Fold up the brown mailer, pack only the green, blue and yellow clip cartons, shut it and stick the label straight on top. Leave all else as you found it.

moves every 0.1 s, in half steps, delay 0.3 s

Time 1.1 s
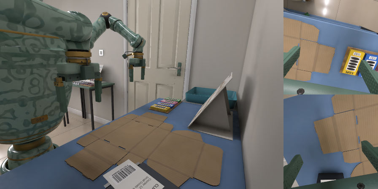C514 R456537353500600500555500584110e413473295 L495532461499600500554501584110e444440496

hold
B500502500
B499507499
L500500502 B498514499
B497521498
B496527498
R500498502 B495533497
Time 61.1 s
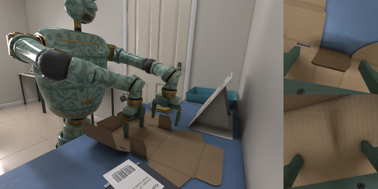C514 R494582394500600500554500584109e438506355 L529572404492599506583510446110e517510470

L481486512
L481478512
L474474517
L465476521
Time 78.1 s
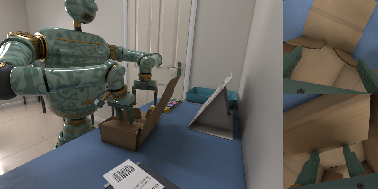C514 R486565385519595525416502554044e412515338 L505558424500600500596500471101e525499494

L497522499500504500473
L500518500
L501522502500500500496
L501524502
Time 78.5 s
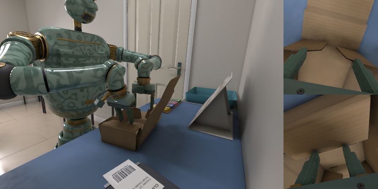C514 R486565385519595525416502554044e412515338 L504563422500600500591500458074e524503492

L501526502
hold
hold
hold
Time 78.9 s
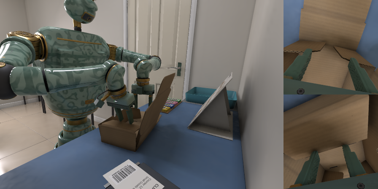C514 R486565385519595525416503554044e412516338 L504564422502600499591497458069e524504492

L504524501504500505480
L506526498
L506524498
hold
hold
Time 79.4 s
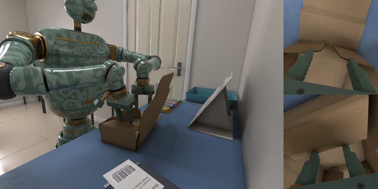C514 R486565385519595525416502554044e412516338 L504564422503600499591497458049e524504492

hold
hold
R493458483 L503514501507498517515
R487420471503502501490 L499510503513498527537
R489430466505514503500 L495516504511498522500
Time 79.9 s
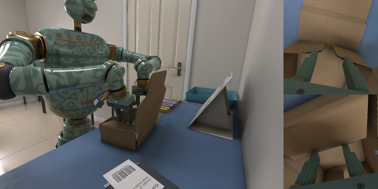C514 R486565385519595525416502554044e412516338 L504565422502600500591498458048e524505491

R495468470508528506500 L490520507
R496488474508536506500 L485518511
R494492473510538505500 L483516512
R493494471510540505500 L484516509
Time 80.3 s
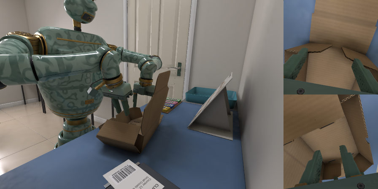C514 R483553380520595526420500560034e409509334 L503563422491600504590510458083e524504490

R491494471511538507500 L490516503500498500494
R492494473511538507500 L496518501498498494500
R493494471510538505500 L500520500495498491490
R493494471510538505500 L502522499494498487500
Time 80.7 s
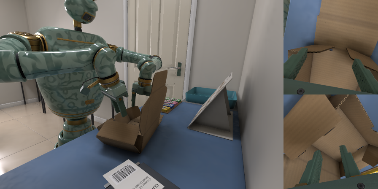C514 R482552374524594526440493580034e404507332 L501563424489599506590513458082e524504491

R493494471510538505500 L504524499494498487496
R493494471510538505500 L504526499496498487500
R493496471510538505500 L504526499496498487500
R492496469510538505500
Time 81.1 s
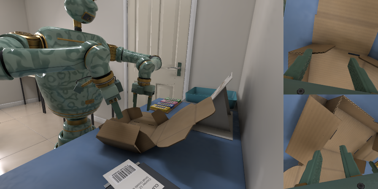C514 R481550368527593526465484592034e399505330 L502563423494600503591507458063e524504491

R493494471510538505500 L494526502
R493492471510538505500
R493494471510538505500
R493496471510538505500
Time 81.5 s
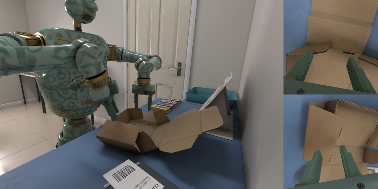C514 R479549362531592525492476597034e394504328 L503563422499600501591501458063e524504491

R493494471511538507500
R493494471511538507500
R494494473508536506500
R495496483505522503500
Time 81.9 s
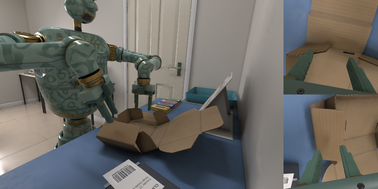C514 R477548356534591523520469593034e389502327 L504564422499600501591501458062e524504491

hold
hold
hold
hold
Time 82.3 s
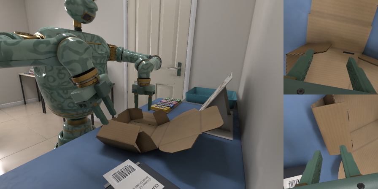C514 R476547351535591520540466585034e386500327 L504564422499600501591501458062e524504491

hold
R500498500
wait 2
R500500500
hold
R502500508499500503540
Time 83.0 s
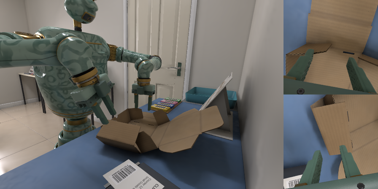C514 R476547352535591520539466585034e386500327 L503564422499600501591501458063e524504491

R521504540491498513540
R540508574483494526540
R550508593479494534510
R552510599477494534532
R545516593477492534500
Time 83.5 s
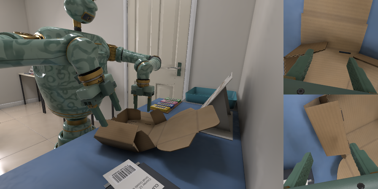C514 R479548357530594517540471587074e391500327 L502566422499600502591502458063e524504491

R543528583478492532500
R536554575487496519500
R529578566
R524596556500500500500
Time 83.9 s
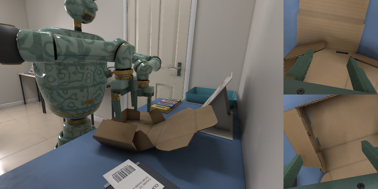C514 R489550376504600503540496592110e421493338 L502566422500600501591500459063e524505491

R519602547
R513598534
R507586521
R502558508
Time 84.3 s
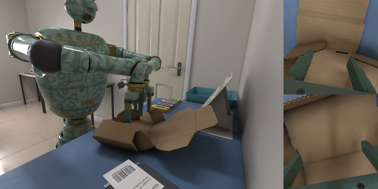C514 R495567389498600498539503592110e436499351 L502566422500600501591500459063e524505491

R501532502
R499520498
R499524498
hold
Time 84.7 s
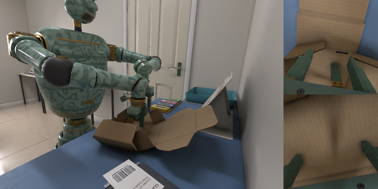C514 R497582393498600498539502592110e438510358 L502566422500600501591500459064e524505491

hold
L504468499
L511434495501500502540
L538430482502496506540
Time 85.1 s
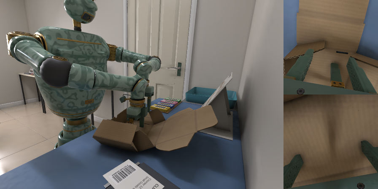C514 R497582393499600500539501592109e438511357 L502566422500600500591500459063e524505491

L564456472504490511540e499478484
L573482465504488513510e496498474
L566504469505490511500
L540536481504494507500
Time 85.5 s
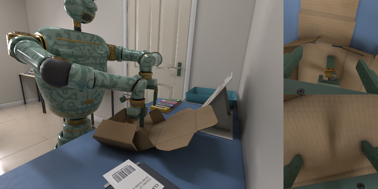C514 R497582393499600500539501592109e438511357 L507555420498600502592503460109e525498491

L513558494501498502500
L487556506
L472534511
L468514512
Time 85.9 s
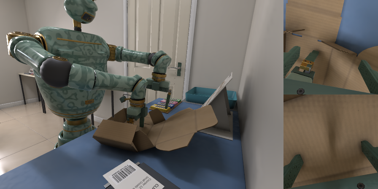C514 R497582393499600500539501592110e438511357 L518558415490599505593511466110e524500485

L468500512
L462496514
L455498516
L451506517
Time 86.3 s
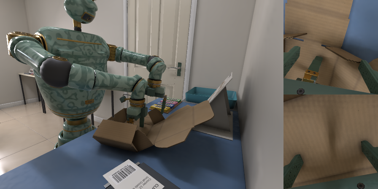C514 R497582393499600500539501592110e438511357 L512563417491600504594509466110e523504487

L451512517
L453520519
L459526517
L478526509500500500500
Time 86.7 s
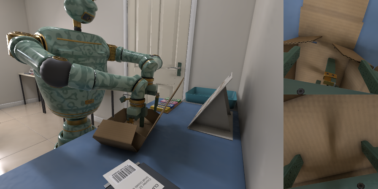C514 R497582393499600500539501592110e438511357 L503562420493600503594508466110e524503489

L500524500499500496486
L511520496499500496500
L515520495499502498482
L516520497499502498500
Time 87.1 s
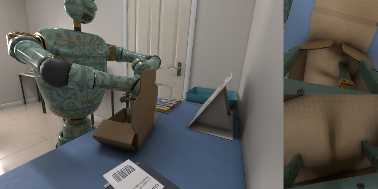C514 R497582393500600500539501592110e438511357 L497565423496600502594505466109e524504490

L514518498502500499488
L512518498502500499500
L510518497
hold
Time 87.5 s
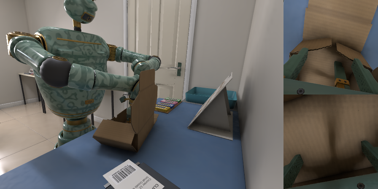C514 R497582393500600499539501592110e438511357 L499565422499600500594501466071e524505490

hold
R499494498 L504516499
R498462494499500503460 L502514499
R494424481
R487406464500500500460
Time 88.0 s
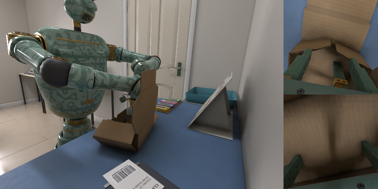C514 R497582393500600499539501592110e438511357 L500565422501600501594500466069e524504490

R478406448503498495500
R472412437508496491500
R465424429511494488500
R464436423512496486460
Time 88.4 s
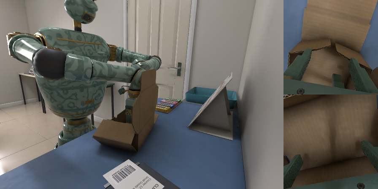C514 R495569390500600499539501592110e436503352 L500565422501600501594500466070e524504489

R464458419519498480474
R469480420523502474500
R470498417527504471500
R473510420527506471512
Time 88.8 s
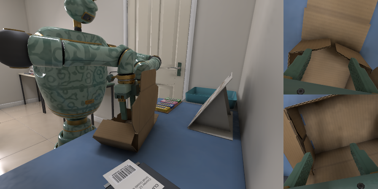C514 R489553376509599505536492593065e421495338 L500565422500600501594500466070e524504490

R479528438527506471500
R485544452527508471500
R492560473527508473500
R496566487526508475500
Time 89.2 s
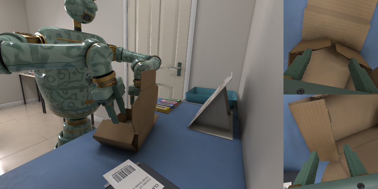C514 R482551360528593522534469589056e398502329 L500565422500600501594500466070e524504490

R500544494516506485500
R501518497
hold
hold
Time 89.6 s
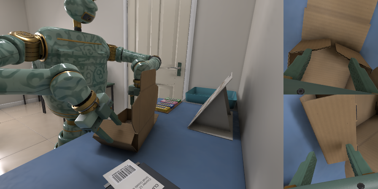C514 R480562353547580537530447579056e382512329 L500565422500600501594500466070e524504490

hold
hold
hold
R503502501
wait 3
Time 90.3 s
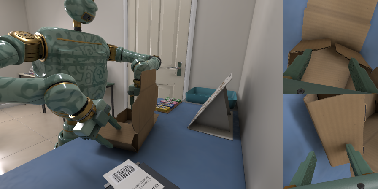C514 R479564353550578538529444577056e381514329 L499565422500600501594500466070e524504489

R508508512511500495500
R513512527520502492505
R513506536516504491500
R513494536506504492500
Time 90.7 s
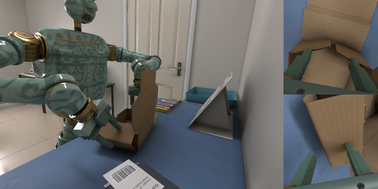C514 R480564353550578538529443577056e381514330 L499565422500600501594500466070e524504489

R514492533498506492500
R514496533491506497500
R513504534481506500500
R512508532471504503495
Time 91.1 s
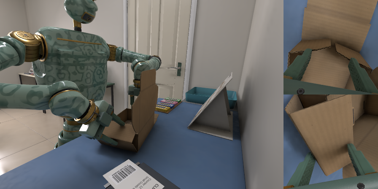C514 R482565360556571544527435571061e381518331 L499565422500600501594500466070e524504489

R510512526466504504500
R507512517462504506495
R505514509460504506500 L503514501
R503516503460504506500
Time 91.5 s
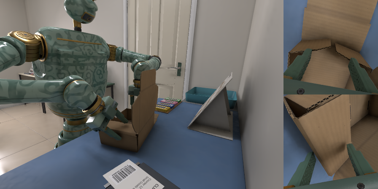C514 R485566367557576530529447580056e384517331 L499565422500600501594500466070e524504489

R503518501461504504500
R499522498461502504493
R498524494464502505500
R498526494468502504492
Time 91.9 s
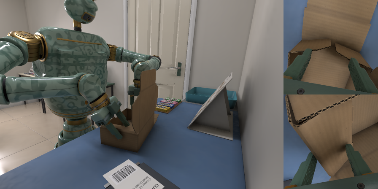C514 R485568369555583505533473590055e391518332 L499565421500600501594500466070e524504489

R497526490473500500500
R496528489477500499487
R495524485480500498500
R495522485483500499500
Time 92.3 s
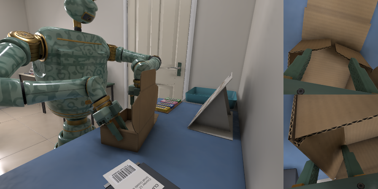C514 R485572368554583484535496594040e397521335 L499565421500600500594500466070e524504490

R495514485482500502500
R496514487481500506506
R496520489487500506500
R497526490
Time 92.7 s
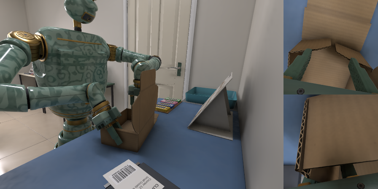C514 R484576365555579472535509593027e397525336 L499565421500600500594500466070e524504490

R498524492498500501500
R500522492
hold
hold
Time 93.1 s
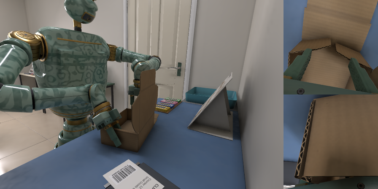C514 R483577364552579466534517592033e399526338 L499565422500600500594500465070e524504490

R500520492499500496467
hold
hold
hold
hold
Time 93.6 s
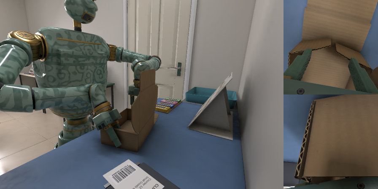C514 R483578364551579467534516593024e400526338 L500565422500600500594500465070e524504490

hold
hold
R500522492485500500510
R499522490485502500506
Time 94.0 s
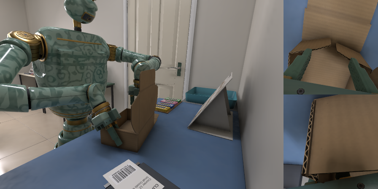C514 R483577364552580471534512593014e398525337 L500565422500600501594500465070e524504490

hold
R502524493
R502528493492502496513
hold
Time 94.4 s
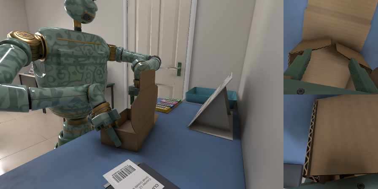C514 R483578363552580469533514593020e398525337 L500565422500600501594500465070e524504490

hold
hold
hold
hold
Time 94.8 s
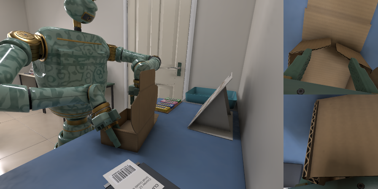C514 R483578363552580469533515593033e398525337 L500565422500600500594500465070e524505490

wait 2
R503516491492502496500
R503506489489502497491
R503504489
hold
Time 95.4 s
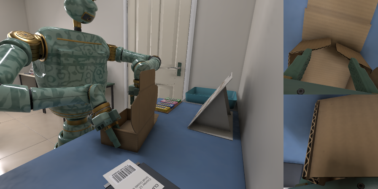C514 R483578363551580468533516593033e399525337 L500565422500600501594500465070e524505490

hold
hold
hold
R503512491
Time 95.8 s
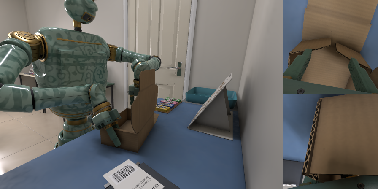C514 R483577363550579465533520592025e399525337 L500565422500600501594500466070e524504490

R503520491
R503530491
R501530491
hold
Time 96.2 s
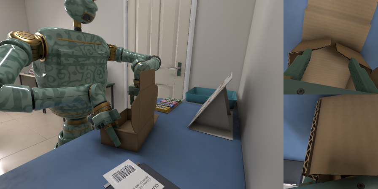C514 R483577363551579465533520592025e399526337 L500565422500600500594500466070e524504490

hold
hold
hold
hold
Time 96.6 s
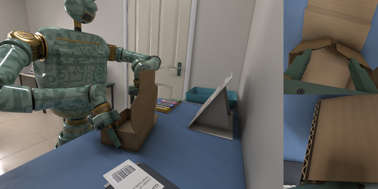C514 R483578363551579465533520592024e399526338 L500565422500600500594500465070e524505490

hold
hold
R503524491496502495512
hold
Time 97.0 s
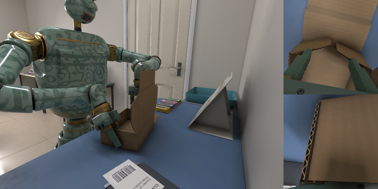C514 R483578363550579465533520592024e399526338 L500565422500600500594500465070e524505490

hold
hold
R505512494500500494500
R504490499506500492500
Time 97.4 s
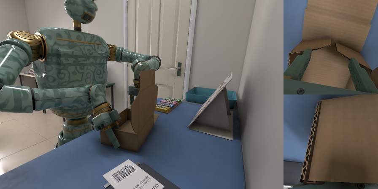C514 R483578363550579464534520592036e399526338 L500565422500600500594500465070e524505490

R505472503510498497497e495478489
R501466504512492513500
R496470508513486529500
R495474506514484533500
R497472505515484535500
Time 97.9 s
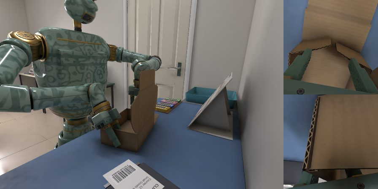C514 R483576363551579468534516593033e399524337 L500565422500600501594501466070e524504490

R497472505515484535500
R496472508515484535500
R496474508515484535500
R495474506515486535500 L503498501501496502500
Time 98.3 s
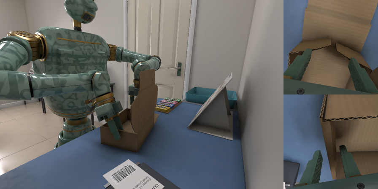C514 R482570364536591481521512597033e403516335 L500565422500600501594500466070e524504490

R496474508514486533500 L504472505501490502500
R497478509512480526511 L505460511498482501497
R498486513510474512500 L505474517500472500500
R501496516507468502500 L507494521500464500500
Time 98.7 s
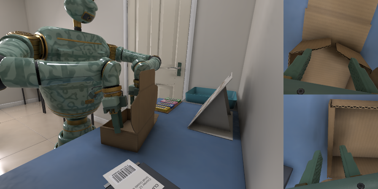C514 R481564365513599494508505600033e411508335 L500565422500600501594501467070e524504490

R503502518505464496500 L508502520500462500500
R504502520506462492500 L508500520500462500495
R505502522507462489500 L509500522500462500500
R504502520505464490500 L507500523500464500500e501502523
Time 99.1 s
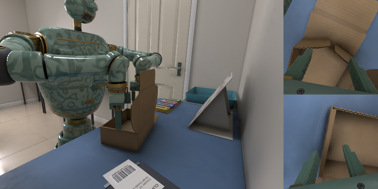C514 R481561368502600502489498599044e415506336 L501560425499600501599501485067e525499493

R504502520506464492500 L507502523500462500500e501500523
R504502520506464492500 L509502522500462500496
R504502520505464490500 L508500520500462500500
R504502520505462490500 L507500521502464499497
